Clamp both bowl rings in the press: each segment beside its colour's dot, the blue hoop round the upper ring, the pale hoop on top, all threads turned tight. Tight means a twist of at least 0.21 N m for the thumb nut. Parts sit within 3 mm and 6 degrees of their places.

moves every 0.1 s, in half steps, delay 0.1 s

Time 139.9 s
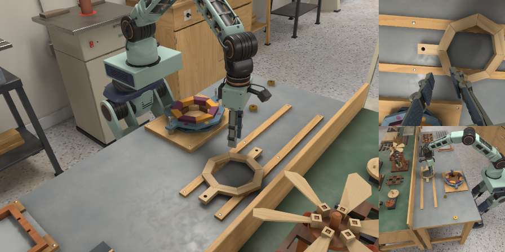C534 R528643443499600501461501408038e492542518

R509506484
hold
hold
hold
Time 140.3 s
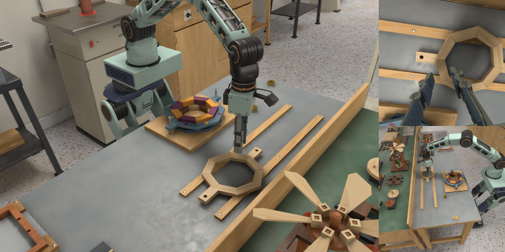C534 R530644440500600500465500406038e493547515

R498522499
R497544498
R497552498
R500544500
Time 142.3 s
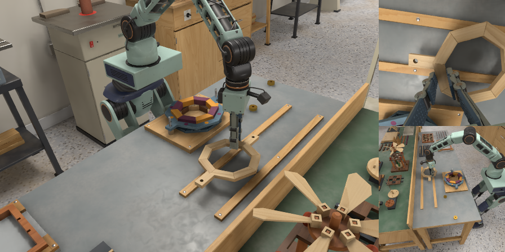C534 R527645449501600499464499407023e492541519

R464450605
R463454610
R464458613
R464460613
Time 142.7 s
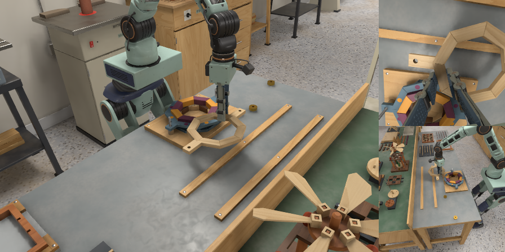C534 R519635472500600499465499407023e483523537

R463462610
R462464611
R464470613
R465486611
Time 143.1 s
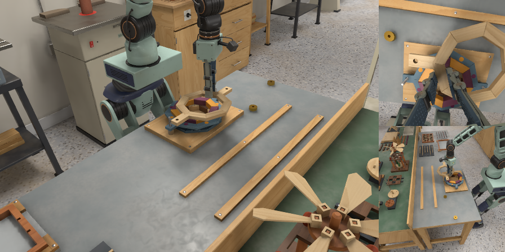C534 R511627496500600499464499407023e469511554

R467506602
R476526572503500500500
R488536536
R498528513
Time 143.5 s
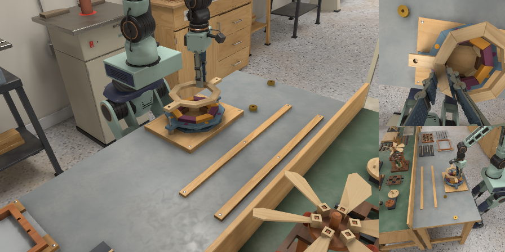C534 R505630515501600499465500406023e457507565

hold
hold
hold
R498508499499500502500
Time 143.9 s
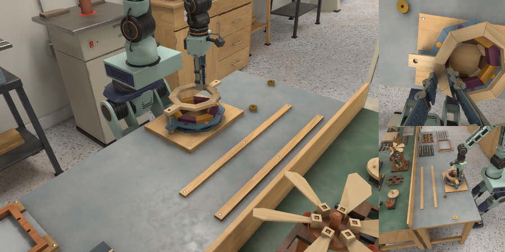C534 R505632515500600500465500407023e458507565

R498516499
R498516499
R500514500
R499512502
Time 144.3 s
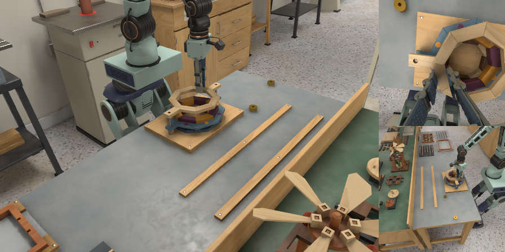C534 R504635515500600500465500406023e460507563

R499512502
R500510500
R500510500
hold
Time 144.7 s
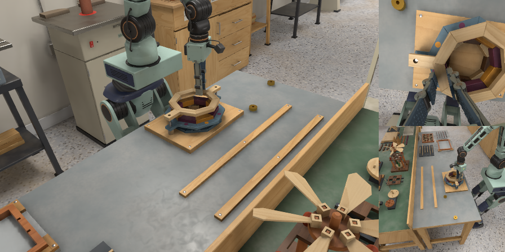C534 R504638515500600500464500407023e461508562

hold
hold
R501508498
R501518498498500499500
R500522500
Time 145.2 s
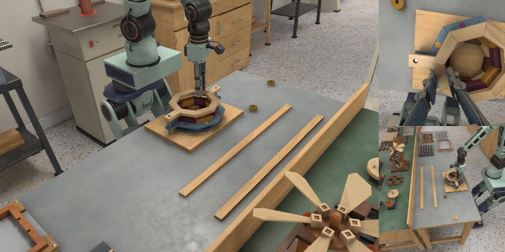C534 R504639515500600500465500407023e462508562

R498516499
R498508499
hold
hold
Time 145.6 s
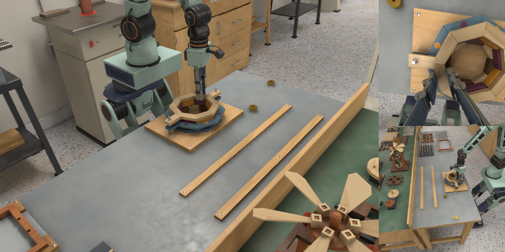C534 R504642515500600499464500407023e464509560

R500502500500502500512
hold
R500502500499500502500
hold
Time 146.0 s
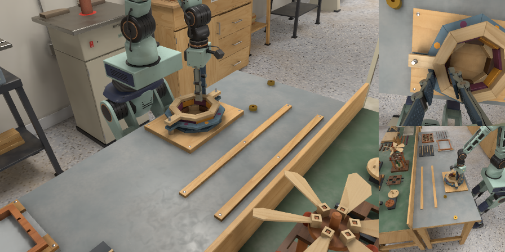C534 R504643515500600499464500407035e464509560

R503488502
R508464506
R527448517500494500511
R558448536500484500500
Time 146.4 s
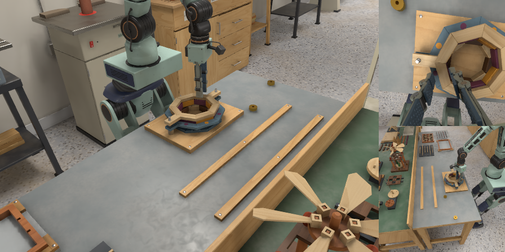C534 R506638516500600499464499407035e462508562

R583464549500476500500
R596486556502470501500
R600504559503464500500
R600516559501462498500
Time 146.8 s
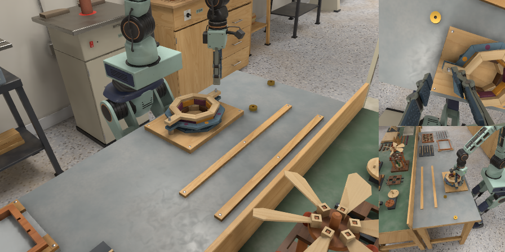C534 R524631527499600499483499401046e464508565

R599520561501460498500
R599522561501458498500
R599524561501456498500e572528504
R598524560501456498500
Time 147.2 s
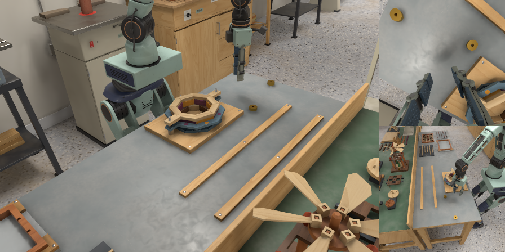C534 R545636540500600499514499401046e478512564

R599522558501460498500
R600524559501462498500
R598524560501466498500
R594524557501470498500
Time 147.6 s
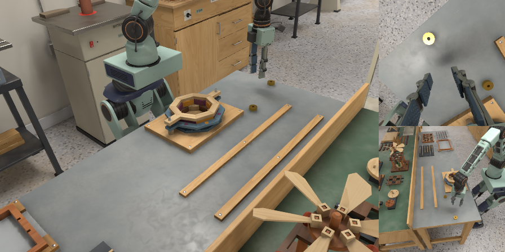C534 R566641553499600500543500410046e494520565

R580524547501478498500
R559522534500486497500
R535514521500492497500
R513506510
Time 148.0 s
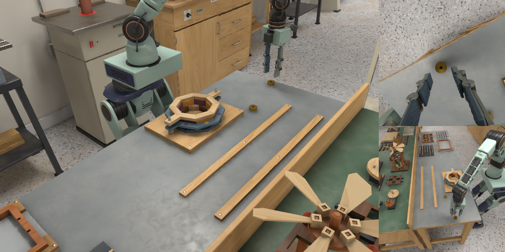C534 R582645563499600500556500417046e507530566

hold
hold
hold
hold
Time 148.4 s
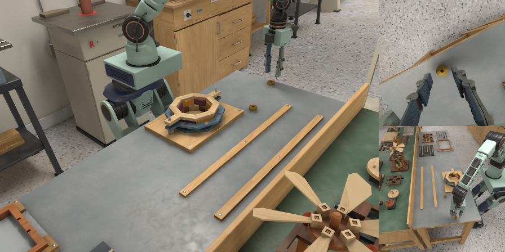C534 R583646563500600500556500417046e508531567

R497522498500522500500
R495544496500542500500
R496550499500534500500
R498540499498518499471
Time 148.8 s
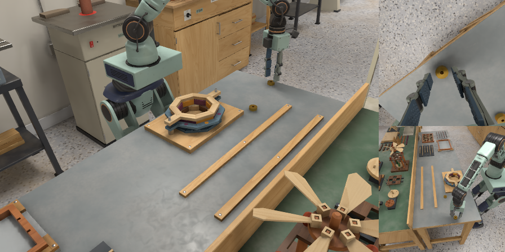C534 R582652563500600500540500408046e510532567

R498524499
hold
hold
hold
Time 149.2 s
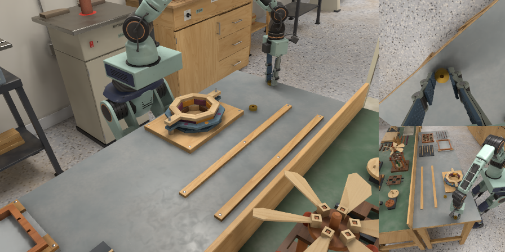C534 R582656563500600500535500406031e512534568

hold
hold
hold
R483482490500498500500
R463462475500494500500
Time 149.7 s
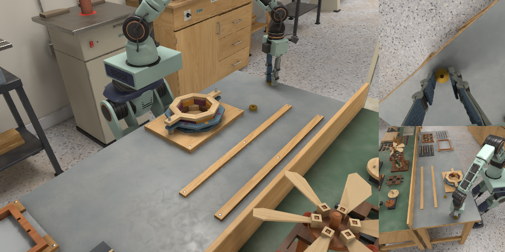C534 R582656563500600500535500406031e512534568

R437450458503478500500
R416452445502458501500
R403456436500442503500
R400458433500434503500
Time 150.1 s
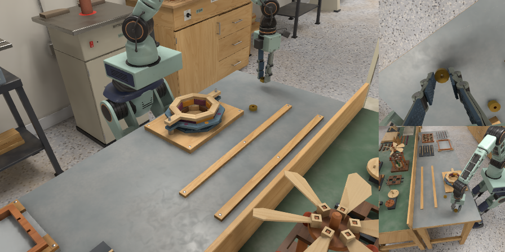C534 R569647554501600500550500414031e500524563

R400462433500428503500e417458481
R398462432500424503500e417462488
R400464433500426503500
R401466432499428502500
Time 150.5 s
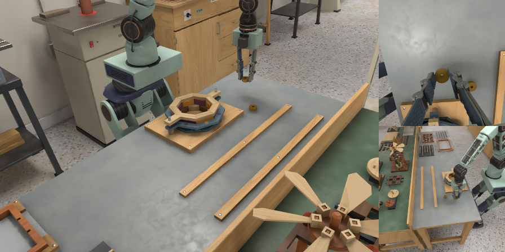C534 R548639540501600500587499451031e481514558

R400470433499434502500
R404476439500446503500
R424492451500462503500
R451506466500476503500
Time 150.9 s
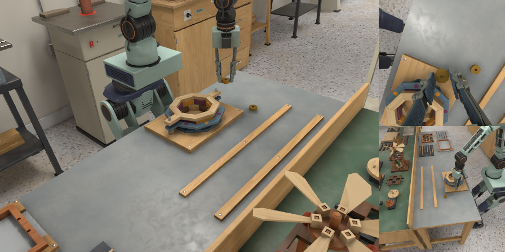C534 R526632526501600500600499497031e465509559

R477510483
R494504495
hold
hold
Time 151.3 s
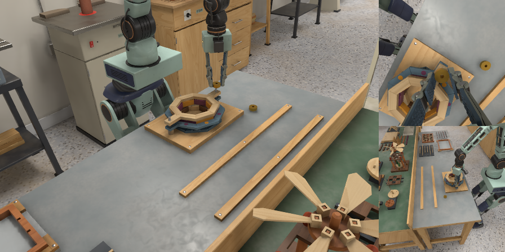C534 R519633521500600500600500507031e463509559

R500504500
R497508500
R497508500
R497508500
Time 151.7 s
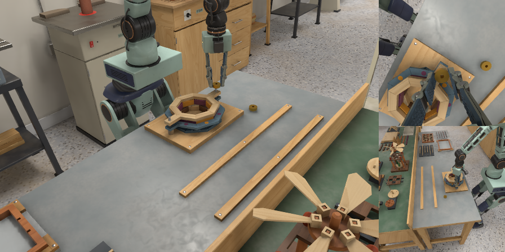C534 R519634521500600500600500507031e463509559

R500508500
R500508500
R500508500
R500506500
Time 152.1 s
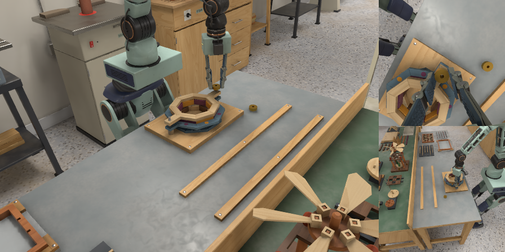C534 R519636521500600500600500507031e464509558

R502504501
hold
hold
R502500501498546499500
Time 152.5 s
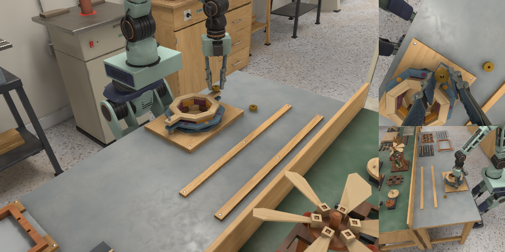C534 R519637521499600500600501507031e464509557

R502500501498592499500
R500500500500610500500
R500500500501612498500
R500500500498612499500
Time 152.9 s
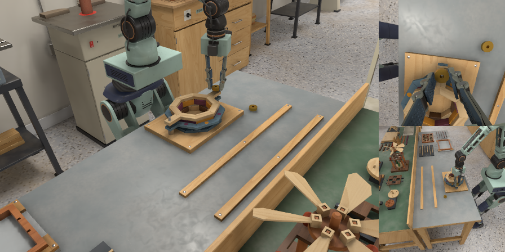C534 R519637521500600500589500455031e465509558

R500500500498612499500
R500500500498612499500
R500500500498612499500
R500500500498612499500
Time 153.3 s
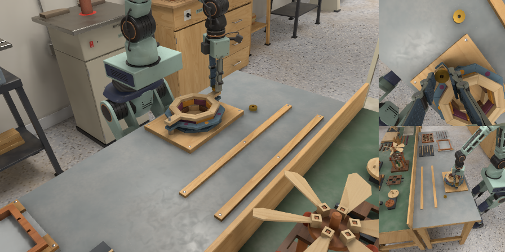C534 R519637521500600500526500403031e466509559

R500500500497612500500
R500500500499610502500
R500500500499610502500
R500500500497612500500
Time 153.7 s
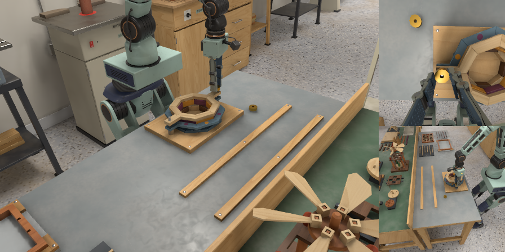C534 R519637521500600501446500416031e467509560

R500500500497614500500
R500500500497614500500
R500500500499612502500
R500500500500612500500
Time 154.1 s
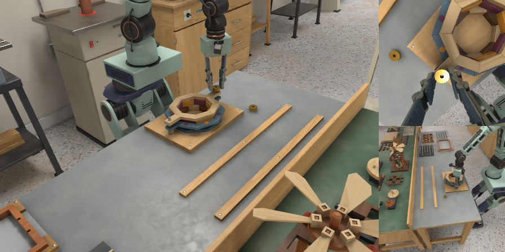C534 R519637521500600500401500484031e467509562

R500500500500604500500
R502500501499566502500
hold
R500500500500504500500
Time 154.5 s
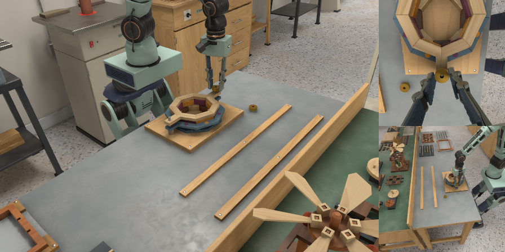C534 R519637521500600500414500551031e468509563

hold
R500500500501500498510
R502500501500500500504
R502500501500500500500
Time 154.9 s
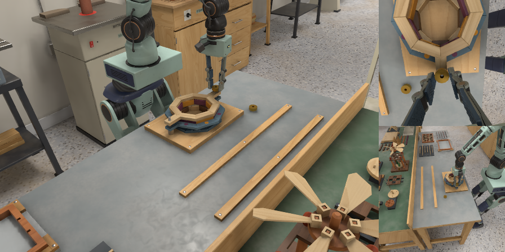C534 R519637521500600500415500553033e468509563

hold
R500500503
R506502512
R512502524
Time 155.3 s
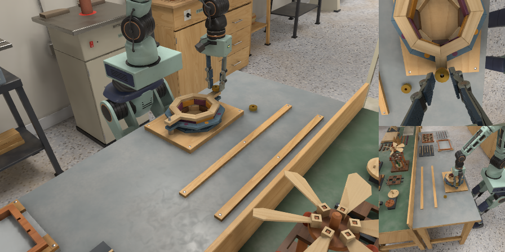C534 R519637521500600500415500553035e468509563

R509500524
R499500514
R476500475501500498500
R461500439
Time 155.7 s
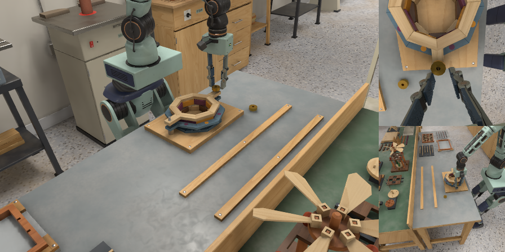C534 R521637526500600500415500553035e468509564

R472500444
R499500477
R533500527
R544502562
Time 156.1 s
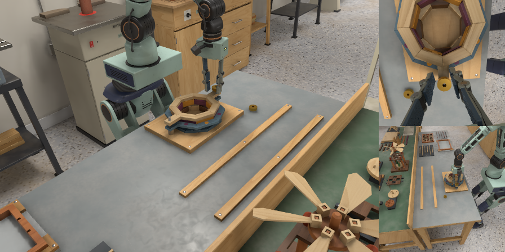C534 R517637516501600501415501553035e468510561

R528500556
R501500523
R466500472
R455500437
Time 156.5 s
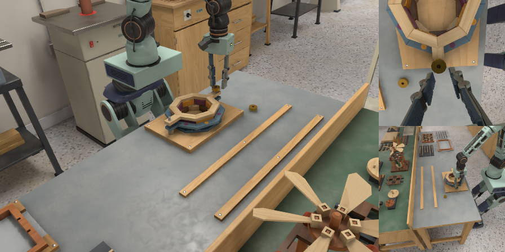C534 R521637526500600500415500553035e468509564

R472502444
R499502477
R533500527
R544500562
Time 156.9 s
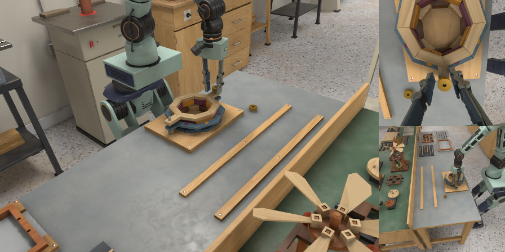C534 R517637516501600501415501553035e469510561

R528500556
R499500524
R467500473
R456500438
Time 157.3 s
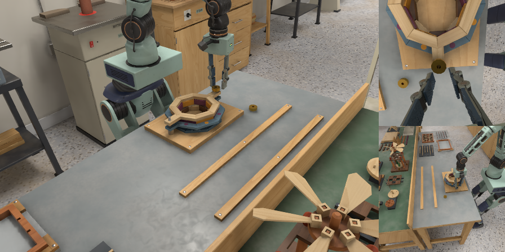C534 R521638526500600500415500553035e468509564

R470502443
R501502476
R534500525
R544500562
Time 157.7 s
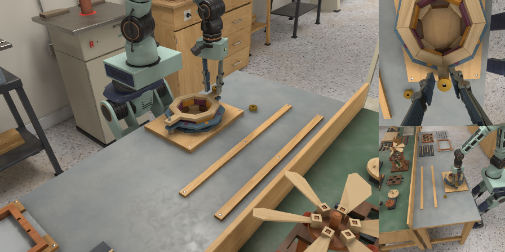C534 R517638516501600501415501553035e469510561

R528500556
R499500524
R467500473
R456498438
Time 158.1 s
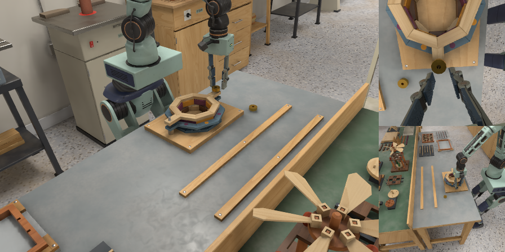C534 R521638526500600500415500553035e468509564

R472500444
R499502477
R533502527
R544500562
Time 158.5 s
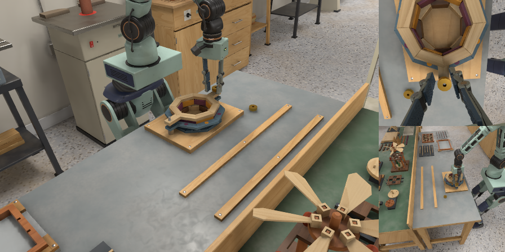C534 R517638516501600501415501553035e469510561

R528498556
R499500524
R466502472
R456500438
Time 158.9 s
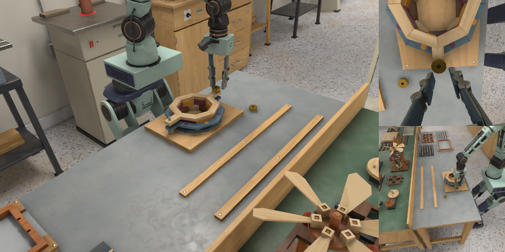C534 R521638526500600500415500553035e468509564

R472500444
R499500477e521506495
R534500525
R543502559
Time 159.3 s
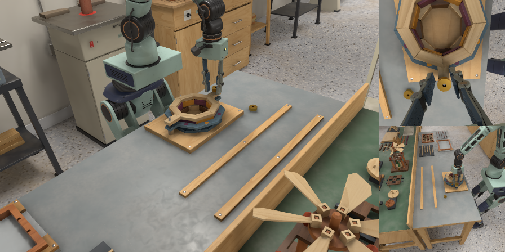C534 R517638516501600501415501553035e469510562

R521500535
R492500491
R481500479
hold
